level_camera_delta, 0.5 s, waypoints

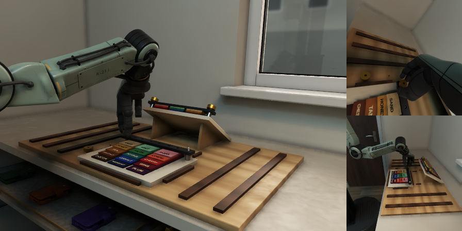R -132 206 816, 0 100 0, -28 0 96, 27, tips 19 33 149, 30 79 150, 8 79 150, -13 49 79. Camera 277, 0 20 98, 100 -3 0

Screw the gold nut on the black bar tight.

R500500500500443501474t504535487i498483495m499483494r500500496
